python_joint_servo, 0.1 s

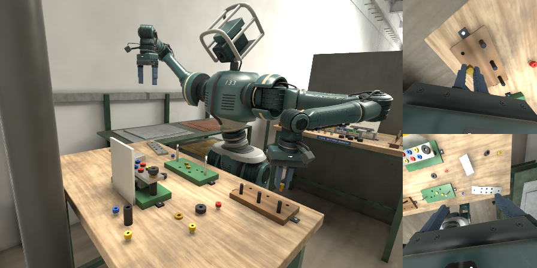R joints -12 128 44 114 -45 96 -134, 323 -263 376, 0 0 -100, 0 -100 0, 110. L joints 88 109 -100 139 -94 83 -105, 220 382 90, -5 -6 -100, 70 -71 0, 17. Torso joints 428. Base. Camera 854 651 402, -68 -69 -25, -72 69 5
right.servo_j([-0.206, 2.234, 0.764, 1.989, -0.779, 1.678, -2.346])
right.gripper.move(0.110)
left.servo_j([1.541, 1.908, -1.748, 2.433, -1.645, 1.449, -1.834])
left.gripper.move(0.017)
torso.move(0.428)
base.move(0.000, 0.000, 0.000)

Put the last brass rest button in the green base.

right.servo_j([-0.205, 2.234, 0.763, 1.989, -0.779, 1.678, -2.346])
left.servo_j([1.561, 1.714, -1.688, 2.426, -1.525, 1.498, -1.654])
left.gripper.move(0.000)
